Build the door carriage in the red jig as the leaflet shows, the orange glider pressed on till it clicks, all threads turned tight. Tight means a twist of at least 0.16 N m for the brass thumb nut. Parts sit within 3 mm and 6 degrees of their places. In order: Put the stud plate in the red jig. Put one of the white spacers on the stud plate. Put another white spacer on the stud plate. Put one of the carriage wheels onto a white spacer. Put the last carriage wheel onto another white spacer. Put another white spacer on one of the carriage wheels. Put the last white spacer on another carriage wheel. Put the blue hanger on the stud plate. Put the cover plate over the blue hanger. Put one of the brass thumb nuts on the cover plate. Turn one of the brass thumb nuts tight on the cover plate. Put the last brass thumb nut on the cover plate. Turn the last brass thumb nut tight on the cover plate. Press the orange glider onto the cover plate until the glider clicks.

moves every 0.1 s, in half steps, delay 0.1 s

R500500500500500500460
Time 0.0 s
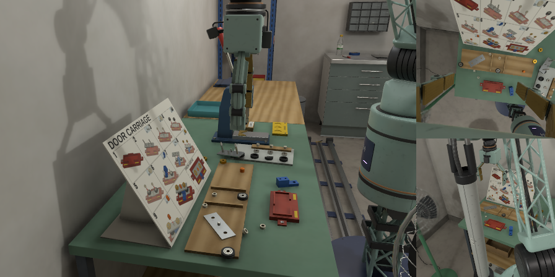C521 R517564446500600500520500598176e598407493

R495500510500500500460
R491502523500502500460
R481504551500504500460
R469504576500506500460
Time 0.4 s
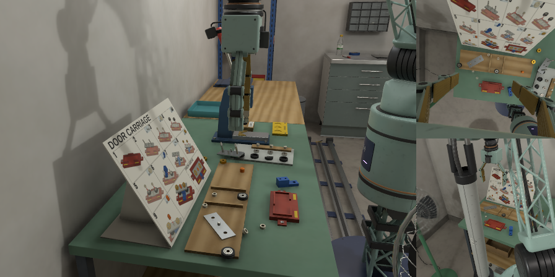C521 R516564449500600500520500598149e598407494

R462504598500510500460
R459506604500512500471
R461506604502512500500
R460506600502512500500
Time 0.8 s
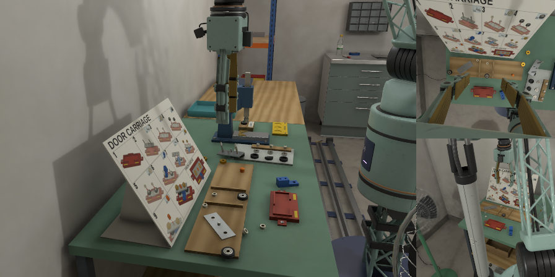C521 R508565470500600499527501596099e594407504

R464504590502510502500
R471504576504506502500
R481502553504504502500
R486504533
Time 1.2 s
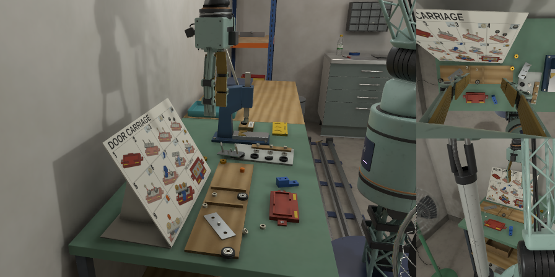C521 R502566487500600499533501594099e590407513

R493502518
hold
hold
R500500498502500500500
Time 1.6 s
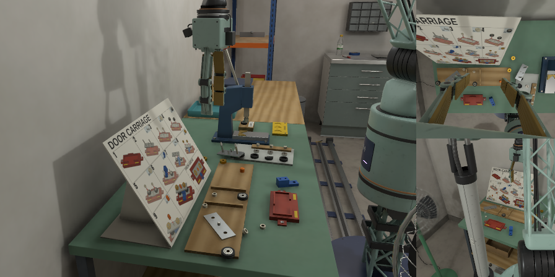C521 R500566491500600499534501594099e589407515

B500496500
B500486500
B500473500
B500460500
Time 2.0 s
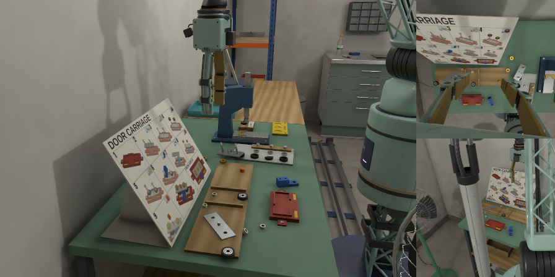C521 R501566494500600501534499594099e589408517

B500449500
B500443500
B500441500
B500443500
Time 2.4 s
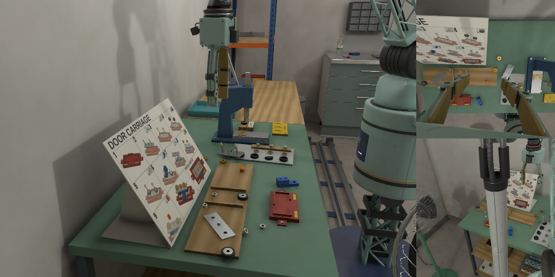C521 R505566515500600500534500594099e593408536

B500448500
R500500500 B500456500
B500467500
B500481500
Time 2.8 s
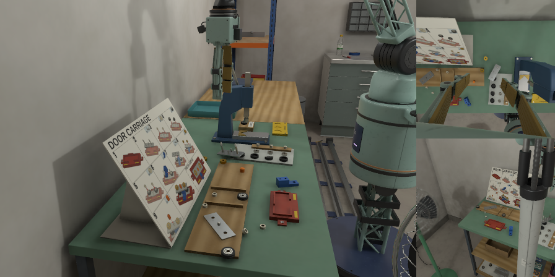C521 R509566536500600500534500594099e598408558

hold
hold
hold
hold
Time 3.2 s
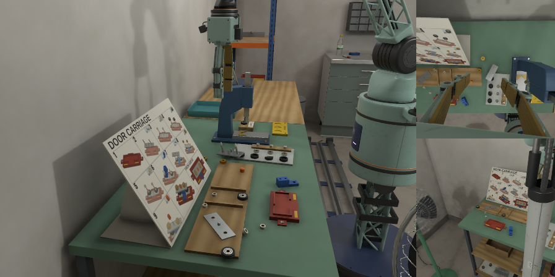C521 R510566538500600500534500594099e599407563

hold
R502516504500492498500
R501536510498480496500
R501560516496460494500
